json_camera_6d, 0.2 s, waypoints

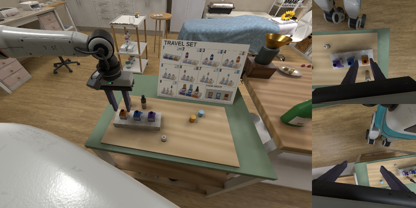R 303 89 134, 0 67 74, -89 -34 30, 128. L -143 16 515, 0 67 75, -100 -5 5, 44. Base. Head 27 48. Camera 507, 0 -67 -74
{"right": {"position": [0.303, 0.089, 0.134], "rotation": [-0.455, 0.663, -0.595, -0.891, -0.339, 0.303], "gripper": 0.128}, "left": {"position": [-0.143, 0.016, 0.515], "rotation": [-0.069, 0.744, -0.665, -0.998, -0.051, 0.047], "gripper": 0.044}, "base": [0.000, 0.000, 0.000], "head": [0.471, 0.839]}

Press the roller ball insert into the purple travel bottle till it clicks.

{"right": {"position": [0.303, 0.089, 0.134], "rotation": [-0.455, 0.663, -0.595, -0.891, -0.339, 0.303], "gripper": 0.128}, "left": {"position": [-0.109, 0.021, 0.493], "rotation": [0.079, 0.743, -0.665, -0.997, 0.059, -0.052], "gripper": 0.044}, "base": [0.000, 0.000, 0.000], "head": [0.470, 0.839]}
